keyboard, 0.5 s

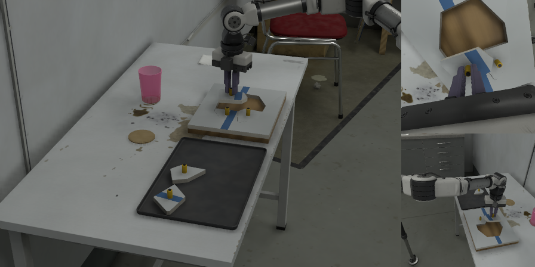R 90 859 1827, 0 100 -1, 88 0 -48, 12. Base. Camera 1701, 0 48 87, 100 0 0

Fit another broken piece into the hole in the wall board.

> a1 f18 w14 e6 x12
